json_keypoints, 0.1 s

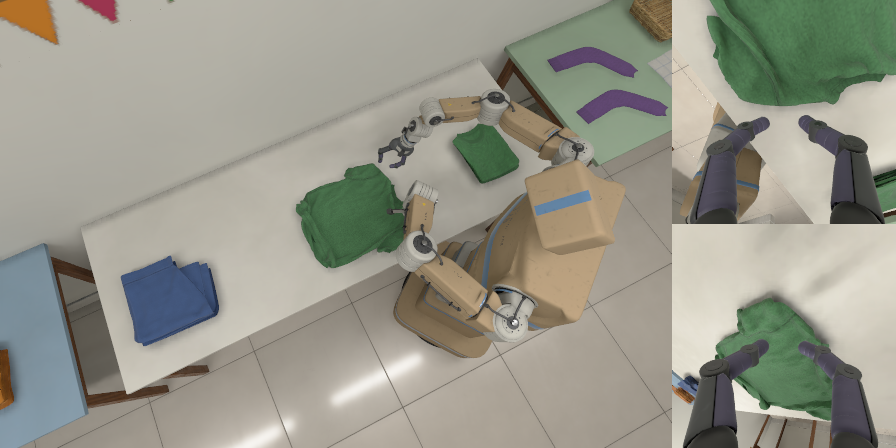R 563 -169 99, 31 29 -90, -90 -20 -38, 34, tips 0 -26 146, 0 25 146. L 382 6 101, -2 -10 -100, 55 -83 7, 34, tips 0 25 146, 0 -25 147. Base. Camera 348 564 1512, 18 -28 -94, -87 -49 -2
{"right": {"points": [525.4, -204.3, 207.8, 587.4, -163.7, 109.6, 538.4, -174.4, 89.2], "thumb": [0.0, -25.9, 145.8], "index": [0.0, 24.8, 146.5]}, "left": {"points": [384.0, 17.8, 220.4, 396.9, -16.0, 102.9, 367.3, 28.4, 99.0], "thumb": [0.0, 25.4, 145.9], "index": [0.0, -24.8, 146.7]}, "base": [0.0, 0.0, 0.000]}

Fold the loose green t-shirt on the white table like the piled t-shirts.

{"right": {"points": [530.9, -209.3, 200.5, 590.1, -169.4, 100.3, 539.2, -174.4, 82.8], "thumb": [0.0, -26.0, 145.5], "index": [0.0, 25.1, 146.5]}, "left": {"points": [384.5, 16.0, 213.1, 396.0, -17.0, 95.2, 367.1, 28.8, 92.0], "thumb": [0.0, 25.6, 146.0], "index": [0.0, -25.4, 146.5]}, "base": [-0.2, -0.2, 0.000]}
